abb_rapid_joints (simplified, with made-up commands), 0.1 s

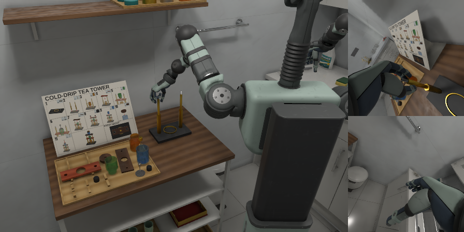R joints 163 52 57 126 75 -16 -20, 418 -238 428, 0 0 -100, 100 0 0, 81, tips 13 -10 103, 18 89 104, 3 90 105, -11 90 102. L joints 130 23 9 91 66 -20 57, 465 451 221, 0 1 -100, 25 -97 -1, 20, tips 13 -23 105, 20 -56 105, 5 -56 105, -8 -34 55. Torso joints 757. Base. Camera -768 360 879, 85 1 -52, 1 -100 0
T_ROB_R: MoveAbsJ [163.5,51.9,57.5,126.2,75.1,-15.8,-19.9], v10, fine, tool0;
T_ROB_R: g_MoveTo 80.6;
T_ROB_R: Set_thumb [12.5,-10.3,103.3];
T_ROB_R: Set_index [17.8,89.0,104.3];
T_ROB_R: Set_middle [3.3,89.6,105.3];
T_ROB_R: Set_ring [-10.6,89.9,102.2];
T_ROB_L: MoveAbsJ [130.5,22.5,9.5,91.3,66.4,-20.2,57.5], v10, fine, tool0;
T_ROB_L: g_MoveTo 19.8;
T_ROB_L: Set_thumb [12.5,-23.1,104.8];
T_ROB_L: Set_index [20.1,-55.5,105.3];
T_ROB_L: Set_middle [4.8,-55.6,104.6];
T_ROB_L: Set_ring [-8.3,-33.8,55.2];
Set_torso [757.4];
Set_base [0.0,0.0,0.0];

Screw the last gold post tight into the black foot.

T_ROB_R: MoveAbsJ [163.4,52.0,57.4,126.4,75.0,-15.7,-19.8], v10, fine, tool0;
T_ROB_L: MoveAbsJ [120.8,15.1,3.3,73.0,70.7,-44.9,68.5], v800, fine, tool0;
T_ROB_L: g_MoveTo 19.9;
T_ROB_L: Set_thumb [12.7,-23.1,104.8];
T_ROB_L: Set_index [20.1,-55.5,105.7];
T_ROB_L: Set_ring [-8.3,-33.8,55.3];
Set_torso [758.5];
Set_base [0.0,-0.1,0.0];
